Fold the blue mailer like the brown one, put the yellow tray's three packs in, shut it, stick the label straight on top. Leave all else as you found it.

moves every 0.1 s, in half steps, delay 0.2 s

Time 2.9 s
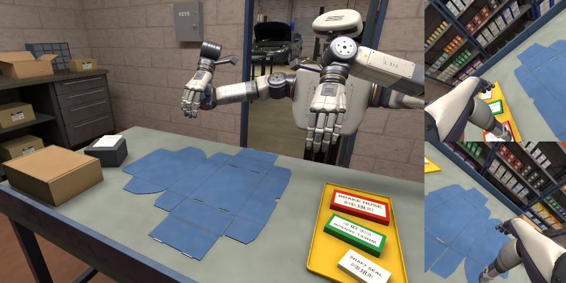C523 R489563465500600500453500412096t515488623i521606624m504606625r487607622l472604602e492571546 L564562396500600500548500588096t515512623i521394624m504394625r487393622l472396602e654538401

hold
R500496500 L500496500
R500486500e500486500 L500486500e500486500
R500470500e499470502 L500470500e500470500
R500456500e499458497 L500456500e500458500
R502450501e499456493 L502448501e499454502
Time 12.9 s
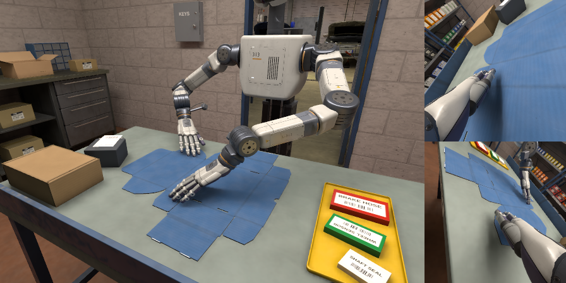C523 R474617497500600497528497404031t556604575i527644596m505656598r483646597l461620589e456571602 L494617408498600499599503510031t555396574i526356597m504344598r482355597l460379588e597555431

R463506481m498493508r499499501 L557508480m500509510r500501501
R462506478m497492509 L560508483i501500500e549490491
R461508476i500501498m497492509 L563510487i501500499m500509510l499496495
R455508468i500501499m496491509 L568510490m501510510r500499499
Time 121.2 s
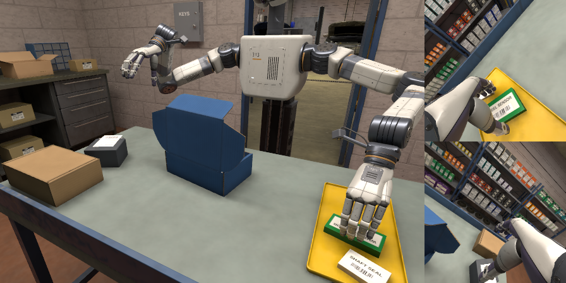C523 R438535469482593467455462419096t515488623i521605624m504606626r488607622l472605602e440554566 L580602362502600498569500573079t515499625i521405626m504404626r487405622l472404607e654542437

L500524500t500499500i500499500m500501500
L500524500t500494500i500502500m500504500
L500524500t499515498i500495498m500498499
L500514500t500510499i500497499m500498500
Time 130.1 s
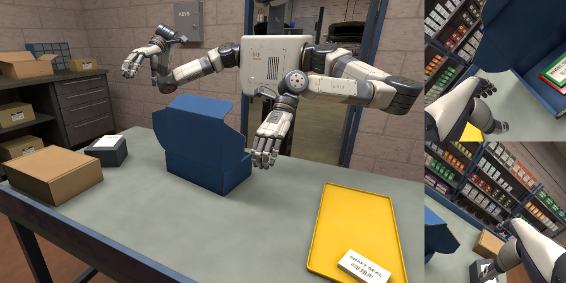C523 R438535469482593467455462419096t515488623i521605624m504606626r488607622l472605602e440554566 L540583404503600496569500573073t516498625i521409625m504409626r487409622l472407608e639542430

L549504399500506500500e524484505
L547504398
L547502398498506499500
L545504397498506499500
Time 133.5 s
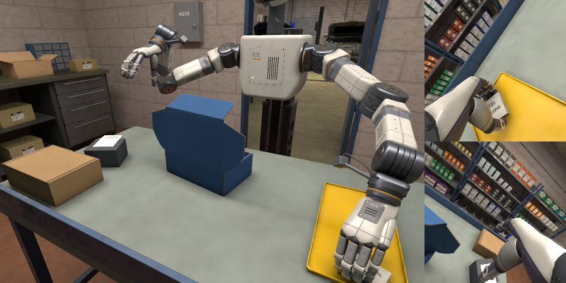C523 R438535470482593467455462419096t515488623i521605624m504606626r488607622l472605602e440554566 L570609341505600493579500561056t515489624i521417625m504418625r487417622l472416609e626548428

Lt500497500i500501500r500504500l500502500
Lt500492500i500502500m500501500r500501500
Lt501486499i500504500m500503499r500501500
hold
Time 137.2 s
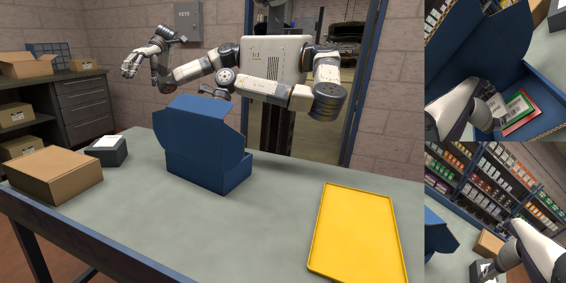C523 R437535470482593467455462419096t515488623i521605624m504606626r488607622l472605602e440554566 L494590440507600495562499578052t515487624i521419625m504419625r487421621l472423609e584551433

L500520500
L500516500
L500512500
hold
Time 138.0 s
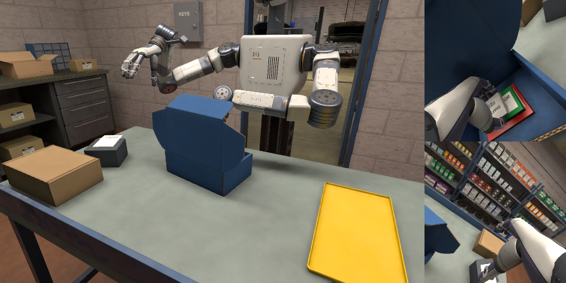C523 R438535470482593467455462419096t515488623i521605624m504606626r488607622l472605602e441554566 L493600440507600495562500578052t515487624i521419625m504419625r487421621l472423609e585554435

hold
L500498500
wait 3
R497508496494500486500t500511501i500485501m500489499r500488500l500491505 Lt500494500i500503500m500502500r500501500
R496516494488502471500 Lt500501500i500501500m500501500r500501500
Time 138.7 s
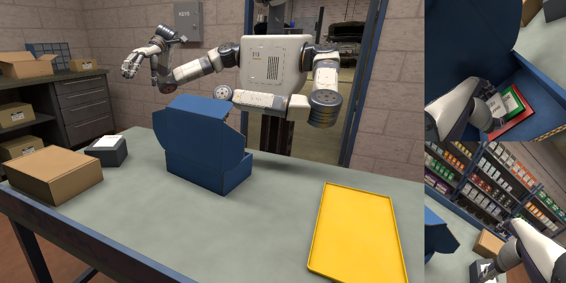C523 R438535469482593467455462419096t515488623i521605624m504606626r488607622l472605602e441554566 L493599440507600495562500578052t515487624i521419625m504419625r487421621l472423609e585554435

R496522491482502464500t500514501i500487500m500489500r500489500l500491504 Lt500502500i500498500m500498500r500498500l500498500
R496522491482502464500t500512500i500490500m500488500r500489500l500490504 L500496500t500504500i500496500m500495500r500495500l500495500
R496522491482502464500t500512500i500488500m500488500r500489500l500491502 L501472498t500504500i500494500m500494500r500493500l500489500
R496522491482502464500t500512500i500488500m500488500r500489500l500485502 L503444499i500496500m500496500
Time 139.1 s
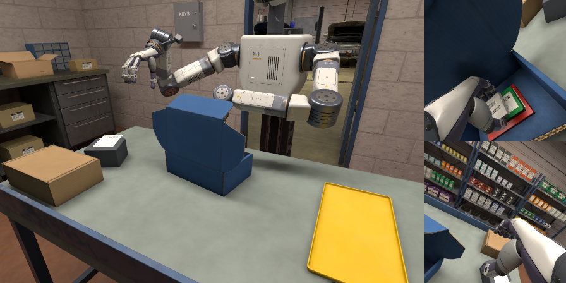C523 R438539467502591458446465423072t515503625i521588625m504592625r488593622l472593608e443559568 L493599440507600495562500578057t515490624i521417626m504418625r487419621l472421609e585554434

R496522491482502464500t500511500i500489500m500488500r500489500l500487500 L510428503
R496522491484502465500t500510500i500490500m500488500r500488500l500489500 L521432506l501498500
R496524489484502465500t500509500i500495500m500489500r500488500l500496500 L540444500t501500500e528472480
R498522490485502468500t500508500i500496500m500495500r500495500l500495500 L553460493t500499500e542478479
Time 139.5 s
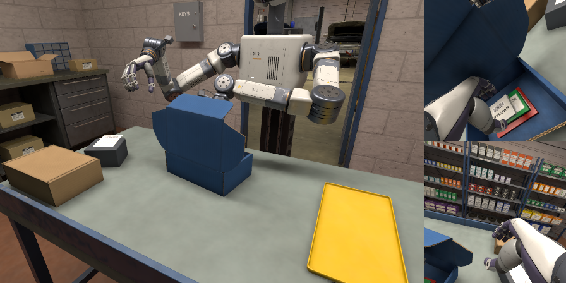C523 R437543465523582447437471428043t515517625i521573626m504576625r488578622l473577609e446566570 L495587441506600495562500578064t515493624i521413626m504414625r487414621l472411609e585549432

R499514493488500478500t500503500m500497500r500496500 L540478491
Rt500499500
R500502500t500504499i500496499m500497499
Rt499500500i500499500m499500500
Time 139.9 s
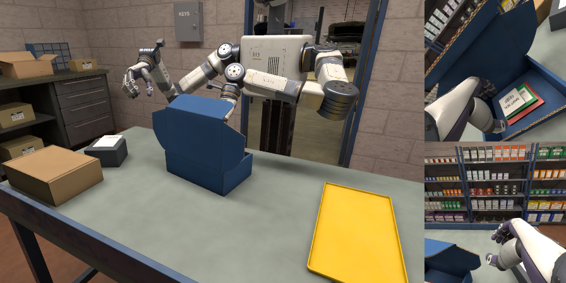C523 R438545463535573441433476430032t515523625i521570626m504570625r488571622l473572609e450571571 L503581440506600495562500578064t515492624i521413626m504414625r487414621l473411609e591546430

Rt500505499i500498500m500499500
Rt500500501i500502500m500501500
hold
R500498500t500499500
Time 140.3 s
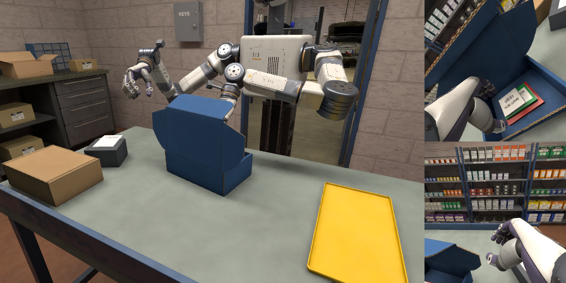C523 R438546464535573441433476430028t515526624i521568625m504569625r488570622l473572609e450572571 L503581440507600495562500578064t515492624i521413626m504414625r487414621l473411609e591546430

R500498500
hold
hold
hold
R505508494499500497500 L526484475506500514500t500488500i500511500m500512500r500512500l500510500
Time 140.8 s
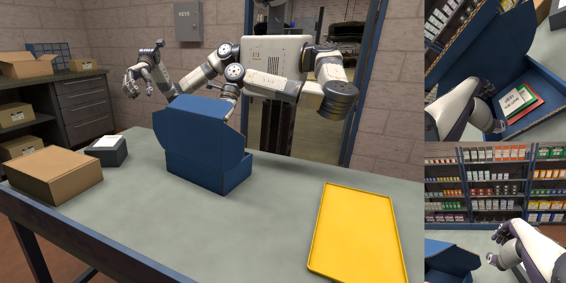C523 R438545464535573441433476430030t515525624i521569625m504569625r488570622l473572609e449571571 L502581440507600495562500578064t515492624i521413626m504414625r487414621l473411609e591546430

R509518487497500496500 L552468450512500529500
R514524482496500496500 L571460431517498538500t500489500i500511500m500512500r500512500l500509499
R514522480496498494500 L570462432517500538500t500491500i500506500l500508499e641500495
R511522483496498494500 L567462435517500538500t500498500i500506500m500506500r500505500l500504500
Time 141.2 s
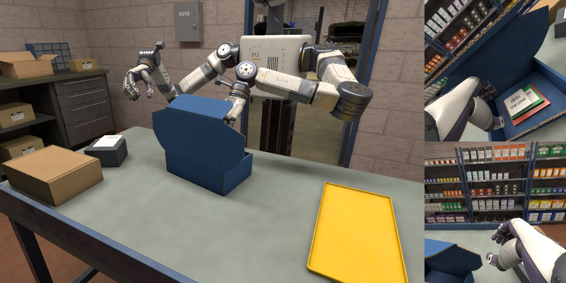C523 R439548461536571440432476431030t515525624i521569625m504569625r488570622l473572609e451574570 L510576432491600502562504578042t515482624i521424626m504425626r487425621l473421609e608547427

R510522485496500494500 L563462438517500538500t500497500i500505500m500504500l500505500
R512522486496500494500 L563464438517500538500t500498499m500502499
R514522485 L565464434517500538500t501488498i500506499m500503499
R514520485497498496500 L564464436517500538500t500497500i500502500m500501500
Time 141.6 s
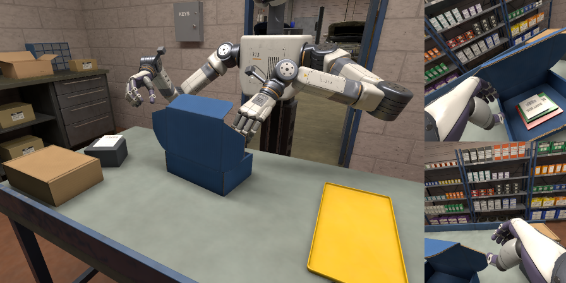C523 R441552459540568438432477431030t515525624i521569625m504569625r488570622l473572609e453576569 L521569421468594512560510579032t515478625i521430626m504430626r487430621l473427609e629547429

R516520486496498494500 L558464435517500538500t500501501i500499500m500500501
R515520488496500494500 L535462430517500538500
R515522488497500496500 L511462425515500537500m500499500e522492509
R514522485 L478462424514498534500t500501500
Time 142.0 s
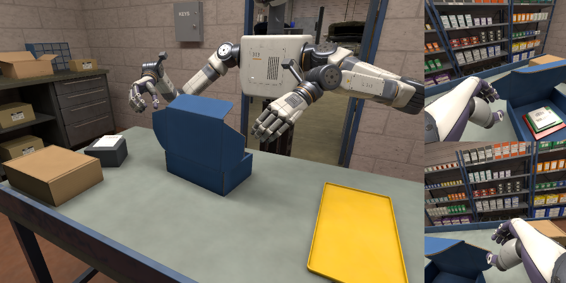C523 R445556455543565437431478431030t515525624i521569625m504569625r488570622l473572609e457580568 L533560407443579523556517581028t515475625i521431625m504431626r487430621l473428609e653544437

R515522483 L453474434511498526500
R517522484 L430506469508500515500
R517522484 L425540507502500505500
R512514490 L442548527
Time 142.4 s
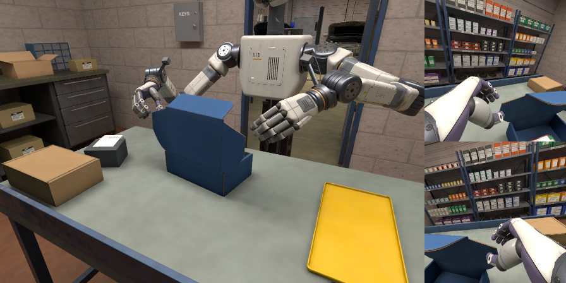C523 R448560452544564437431478431030t515525624i521569625m504569625r488570622l473572609e458582567 L526554394429565528552521583030t515476625i521431625m504431625r487430621l473428609e649545435

L464534522
L486516511
hold
hold
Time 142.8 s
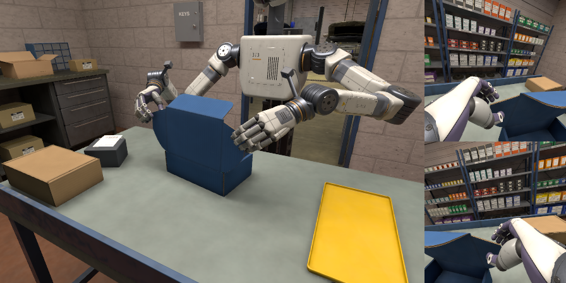C523 R450563451544564437431478431030t515525624i521569625m504569625r488570622l473572609e460584566 L516562398429564529552521583030t515476625i521431625m504431625r487430621l473428609e639552433

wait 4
R497500501 L500502500
hold
hold
hold
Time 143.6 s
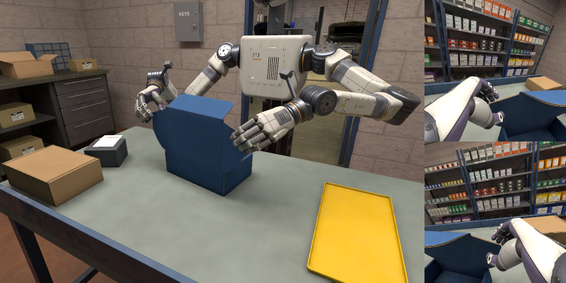C523 R450563451544564437431478431030t515525624i521569625m504569625r488570622l473572609e460584566 L516563398429564528552521583030t515476625i521431625m504431625r487430621l473428609e639552433

R501500498502502496500t500504500i500496500m500496500r500494500l500495500 L500500500503498499500t500494500i500505500m500505500r500505500l500505500
R499500497504502496500 L500498500505496498500
R499500497504502497500t500504500i500496500m500496500r500494500l500495500 Lt500494500i500506500m500505500r500505500l500505500
Rt500503500i500496500m500496500r500494500l500495500 L500500500501498498500t500495500i500506500m500505500r500505500l500505500
Rt500503500i500496500m500496500r500494500l500495500 Lt500495500i500506500m500505500r500505500l500505500
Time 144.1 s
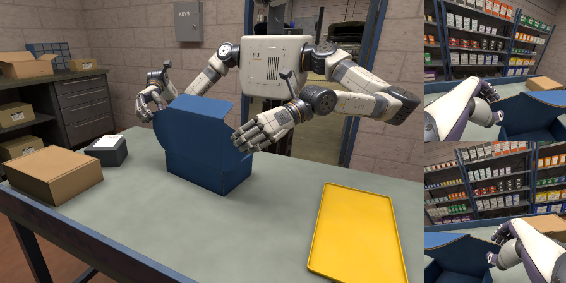C523 R450562451544564438430481431023t515528624i521566625m504566625r488565622l473568609e460583565 L516562398429564529551519584021t515471625i521435626m504435625r487435621l473432609e639552433

Rt500503500i500496500m500496500r500494499l500495500 Lt500495500i500506500m500505500r500505500l500505500
Rt500503500i500496500m500496500r500494499l500495500 Lt500495500i500506500m500505500r500505500l500505500
Rt500504500i500496500m500496500r500494500l500495500 Lt500495500i500506500m500505500r500505500l500505500
Ri500496500m500496500l500495500 Lt500495500i500506500m500505500r500505500l500505500
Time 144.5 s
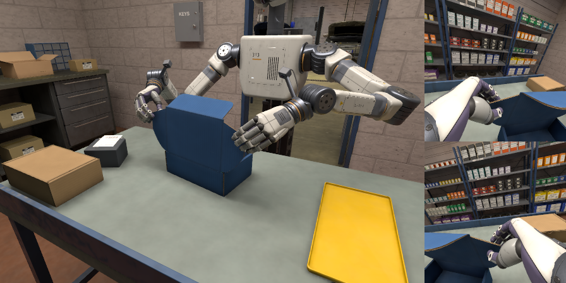C523 R449563451544564437430481431016t515531624i521562625m504562625r488559622l473563609e460584565 L516562398429565528550519584010t515466625i521441626m504440625r487440622l473438609e639552433

Rt500504500i500496500m500496500r500496500l500495500 Lt500495500i500505500m500506500r500505500l500505500
Rt499504500i500496500m500496500l500495500 Lt500498499i500503499m500501499r500507500l500507500
R502500501501502498500t499504500i500495500m500496500 L499500502503498499500t501492497i500505498m500501499l500506500
R507500508505512494500t499500500i500495500m500496500 L504502509507488495500t501485494i500508496m500502498r501502499
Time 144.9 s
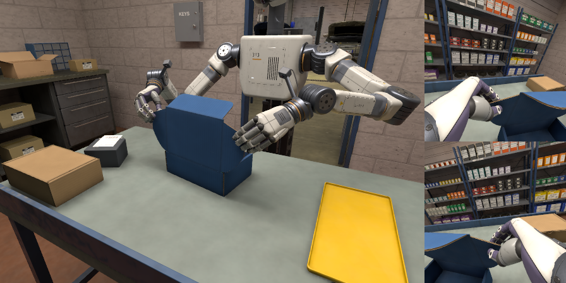C523 R450563451544564437430481431006t516535624i521557625m504557625r488552622l473556609e460584565 L516562398429564528550519584000t515462625i521446627m504446626r487446622l472445609e639552433

R513502513510524489500t500499500i500495500m500496500 L509502518513476493500t502479492i500508496m500503498r501502499
R519502516512532486500t501507498i500498499m500500499l500498500 L512502524517470493500i499507496
R521502515511534483500t502514496i500496498m500499499r500498499 L511502523518468496500i499506497r500503499
R523502512509532482500t502519493i499495496m500498498r500497499 L506502523520468497500t502481493i499505497
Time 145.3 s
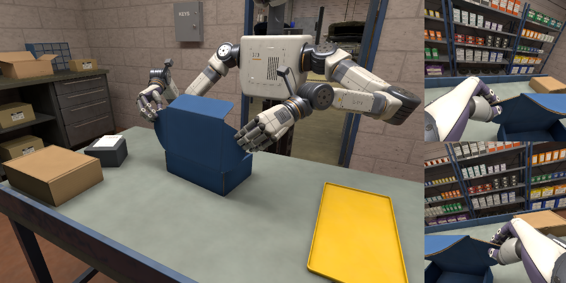C523 R451563452541565436424486436002t515535625i521552626m504553625r488553622l473553609e461585565 L517563400429565526544513589000t515462625i521450626m504447624r487447622l472450609e640552433

R524502510507532481500t502516494r501495498 L503502524520466497500t503481493i500505497r501505498e488510501
R525502508505532480500t503516495i499493497m501495498r501494497l500499500 L502502528521468499500
R528502507504534479500t503515495r501493497 L499504529520468501500
R529502504502532479500r501494497 L496504529521468502500
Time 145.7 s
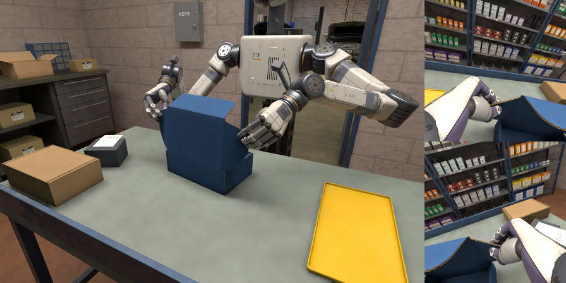C523 R454563455534565432411499455000t514539624i520552624m504554625r487555623l473551609e465588561 L519563404426565517523500597000t514462625i521450625m504447624r487446623l472450609e639554434

R529504501500532478500r501495498 L494504530522468505500
R528504498497532479500 L493504528521468506500
R529504497497532479500 L490504529521468508500i499505497m500501500r500503499
R529504492495530479500e537512463 L486504527520470510500
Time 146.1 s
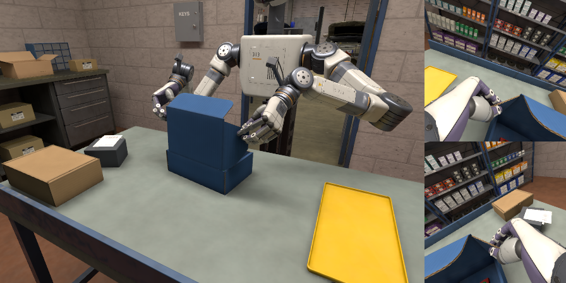C523 R459563456526561426404513477000t514539624i520552625m505553625r488552621l473551609e472591555 L519563409422561508500487599000t515462625i521450625m504448624r487448622l472450609e635558434

R530504490493530478500r500498499e535510466 L484504528519470512500
R529504488492530480500e526506471 L482506527518470514500
R530506484490530479500e517500475 L478506527517470515500
R531506480488528480500e509498478 L473506527517474515500
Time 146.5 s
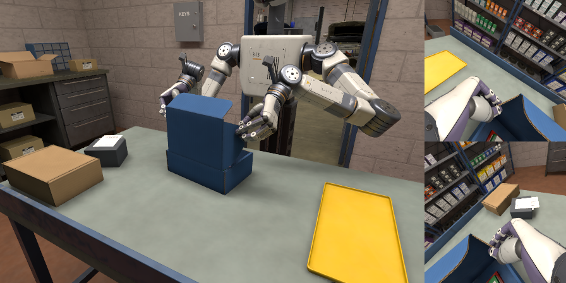C523 R464563456515555418404528501001t515537624i520552625m505554625r488553621l473550609e480594547 L517563413417555495477472593000t515463625i520449626m504446624r487447622l472450609e626564436

R532506476488524483500m500495498e507496477 L469506527514476516500
R524504479490512488500e506498483 L474504520510486512500
R514502485495502493500t501521493i500492497r501497499e506500492
R509502491e504500500
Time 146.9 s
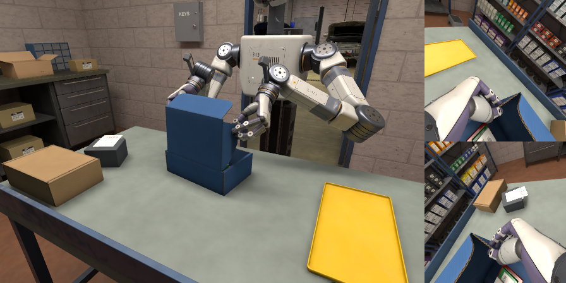C523 R468563453502548412409538519007t516534625i520554625m505557625r487554622l473550609e481594543 L514563417414548482461462584005t515466626i520448626m503444625r487446623l472450609e616569437

hold
hold
R510510498489494504500t500519494r500497499 L495510515495506509500t502478493i500506497r501506497
R516518504484494510500t499518494i500491497 L499518524488504514500t502479493i500506497m501504499e529520514
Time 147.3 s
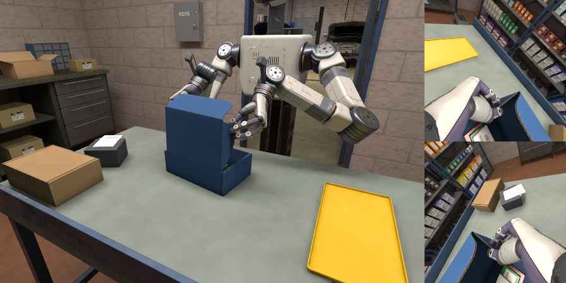C523 R469563452501548412410539520007t516534625i521555626m505558626r488554622l473550609e481593543 L513563417414548481460462583006t515466626i520447626m503444625r487446623l472450609e616569437

R525526513485500512500i500492497r500498499 L506526532486504518500t501480493i500505497
R529532517489506512500t499517495 L510532534489506517500t501480494r501505498
R529540517492510512500t499516495 L511540530493508514500t501481494r501504498e544540538
R529544514494512512500i499493498m500491497 L511546528494508512500t501481494e541548548
